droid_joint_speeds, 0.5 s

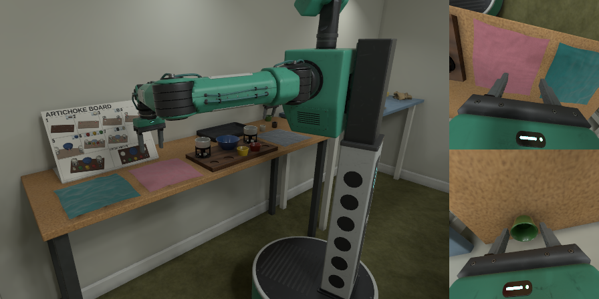R joints 70 75 -89 76 83 -57 25, 588 -666 35, 24 -10 -97, 36 93 0, 67. L joints 88 68 -95 101 88 -83 18, 561 427 139, 0 0 -100, 27 96 0, 68. Torso joints 634. Base. Camera -270 1142 523, 53 -77 -35, -83 -56 -1

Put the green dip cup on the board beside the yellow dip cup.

[0.00, -0.01, 0.00, -0.01, 0.00, -0.01, 0.00, 0.47, 0.00, 0.00, 0.00, 0.00, 0.00, 0.00, 0.00, 0.38, 0.000, 0.000, 0.000, 0.000]
